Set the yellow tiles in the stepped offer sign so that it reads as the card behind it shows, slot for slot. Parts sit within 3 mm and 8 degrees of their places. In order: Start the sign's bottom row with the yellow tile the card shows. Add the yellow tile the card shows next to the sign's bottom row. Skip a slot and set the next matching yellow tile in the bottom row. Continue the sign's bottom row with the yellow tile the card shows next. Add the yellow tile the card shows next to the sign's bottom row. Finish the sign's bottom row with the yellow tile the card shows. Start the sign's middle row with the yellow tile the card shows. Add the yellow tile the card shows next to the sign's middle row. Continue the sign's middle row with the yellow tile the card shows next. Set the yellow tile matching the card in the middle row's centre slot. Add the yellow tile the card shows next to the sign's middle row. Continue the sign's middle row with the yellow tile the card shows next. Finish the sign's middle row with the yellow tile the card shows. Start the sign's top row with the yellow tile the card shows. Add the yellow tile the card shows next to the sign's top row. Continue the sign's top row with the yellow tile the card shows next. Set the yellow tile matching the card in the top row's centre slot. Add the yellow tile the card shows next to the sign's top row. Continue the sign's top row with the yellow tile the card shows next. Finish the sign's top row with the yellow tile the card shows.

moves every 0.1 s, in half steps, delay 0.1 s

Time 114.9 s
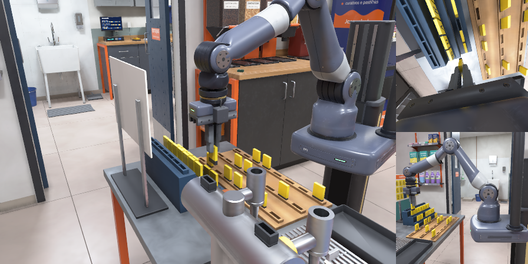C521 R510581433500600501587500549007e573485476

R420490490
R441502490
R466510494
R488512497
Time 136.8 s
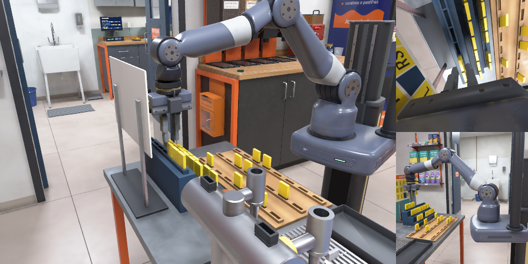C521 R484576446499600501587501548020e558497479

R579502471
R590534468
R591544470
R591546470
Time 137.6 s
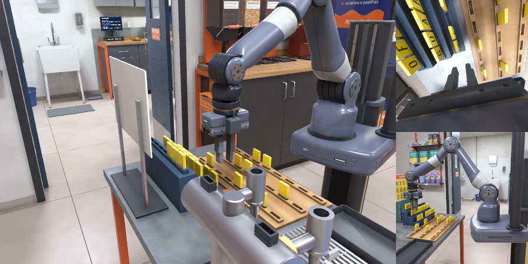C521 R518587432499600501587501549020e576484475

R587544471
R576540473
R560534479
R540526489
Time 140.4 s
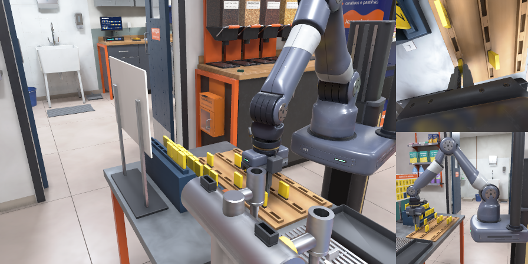C521 R542609423500600501587500549007e580487464

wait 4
R497474503
R492450506
R467436517
R442436530
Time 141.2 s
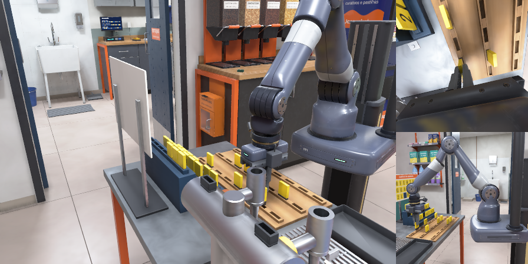C521 R541605423500600501587500549007e582485466

R427438538
R418436542
R418438542
R418440542500500502500
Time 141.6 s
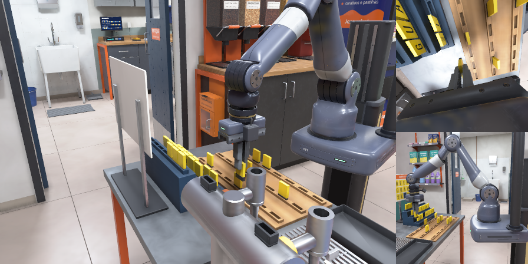C521 R526589431500600501587500549007e579482474

R416440544
R418440544
R418440542
R418438542
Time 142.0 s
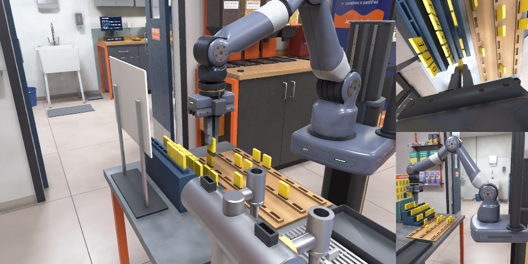C521 R508576440499600500587500549007e574483480

R418440542
R416442544
R414458542
R423484538
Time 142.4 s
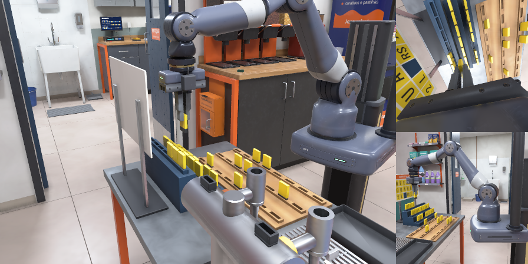C521 R489563450499600501587500548007e565488483

R449536523
R481580504
R497584495
R501564496
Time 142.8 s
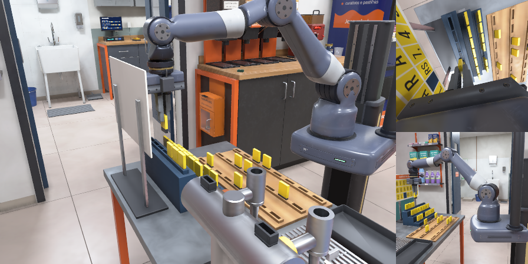C521 R478569455500600501588500548007e556496484

R502538499
R502520499
R502506500
hold
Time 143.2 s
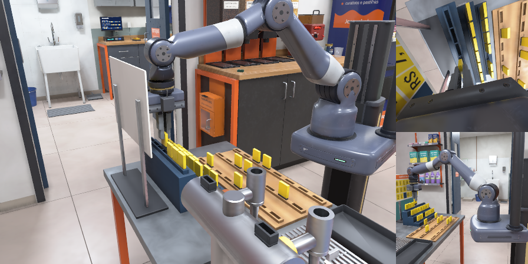C521 R477579454499600501587500548007e554499483

hold
R502498500
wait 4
R504498501
hold
hold
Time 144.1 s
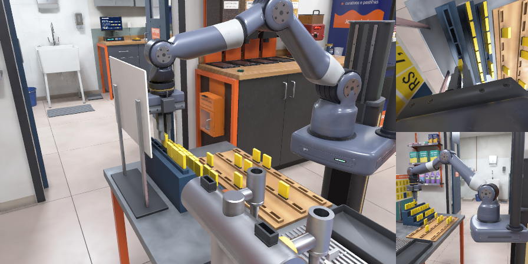C521 R478580454499600501587500548007e554499483

hold
R501502502
R501506502
R501510502
R501512502
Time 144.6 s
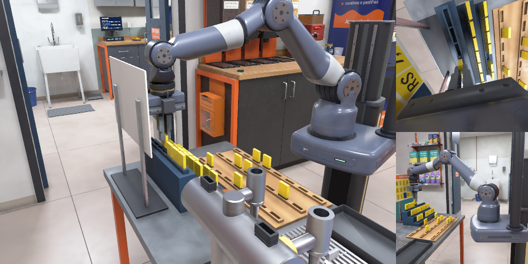C521 R478580454499600501587500548007e554499483

R501514502
R501514502
R501510502
hold
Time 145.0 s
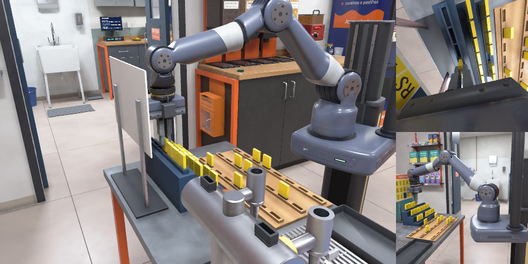C521 R478584454499600501587500548007e554500482

hold
hold
R502498500500500500513
hold
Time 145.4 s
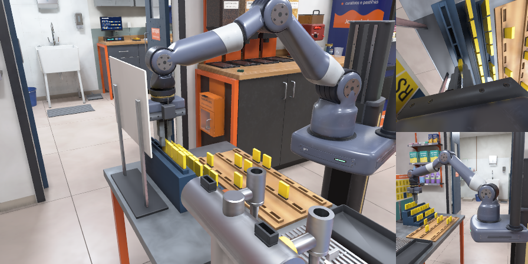C521 R478585454499600501587500548008e553500482

hold
hold
R501486502
R501462502
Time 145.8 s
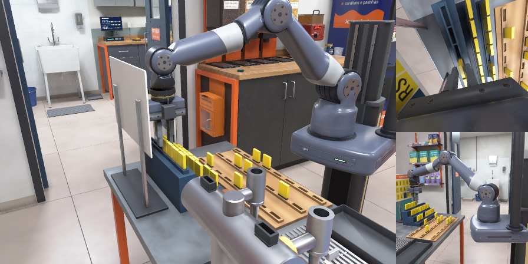C521 R478584454499600501587500548020e553500482

R510440500
R530430497
R555460492
R579508488
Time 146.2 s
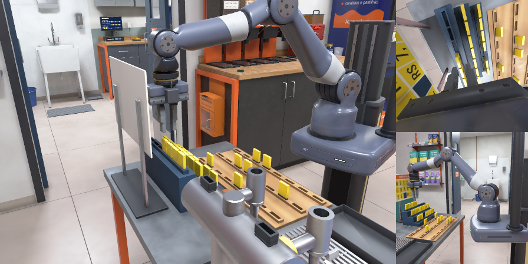C521 R482572454499600500588501548020e558495483

R594546485
R598556486
R593556487
R593558487
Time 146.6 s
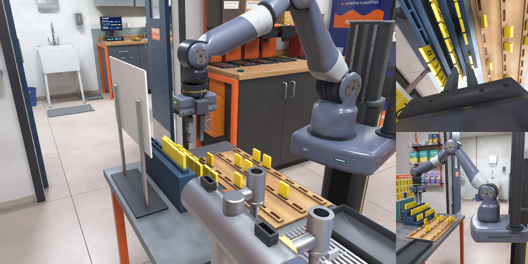C521 R502582450499600501587501549020e568485483

R591558488
R589556488
R580550490
R561540492
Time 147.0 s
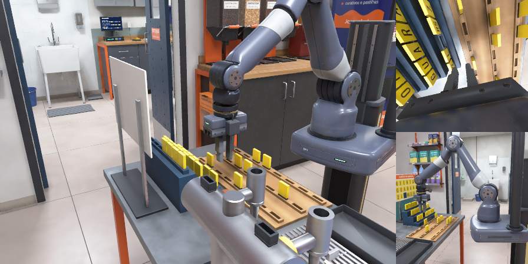C521 R521595447499600501587501549020e575482481

R542532495
R523520497
R510510500
hold
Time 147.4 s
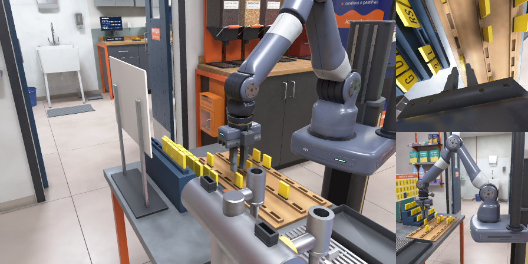C521 R529601445499600500587501549020e577481478

hold
R500498500
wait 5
R500500502
hold
hold
hold
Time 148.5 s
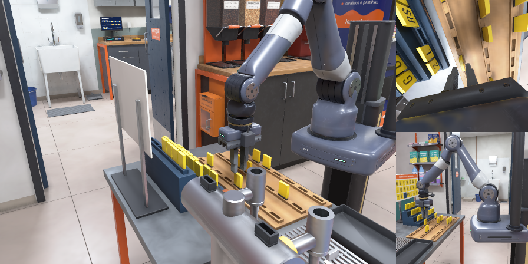C521 R529602445499600500587500549020e577482478

R501518502
R501534502
R501534502
R501522502
R501510502
